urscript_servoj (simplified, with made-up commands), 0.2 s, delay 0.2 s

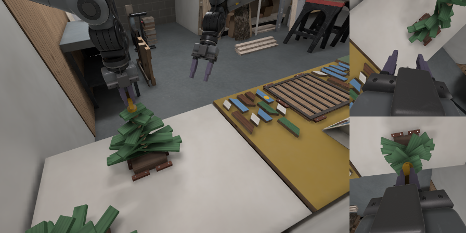R joints 84 -1 -112 113 -72 -14 160, 259 33 363, 0 0 -100, 68 -73 0, 14. L joints -55 62 -72 139 71 -12 7, 30 230 344, 55 -12 -82, -20 -98 0, 52. Torso joints 683. Base. Camera 610 333 696, -66 -26 -70, -31 95 -6
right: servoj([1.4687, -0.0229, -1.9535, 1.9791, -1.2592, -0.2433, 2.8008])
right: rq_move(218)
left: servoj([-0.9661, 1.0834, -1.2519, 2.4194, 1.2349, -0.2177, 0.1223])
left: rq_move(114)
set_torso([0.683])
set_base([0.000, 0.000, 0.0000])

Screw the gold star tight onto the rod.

right: servoj([1.4562, -0.0187, -1.9456, 1.9759, -1.2706, -0.2511, 2.8847])
right: rq_move(52)
set_base([0.000, 0.000, -0.0001])
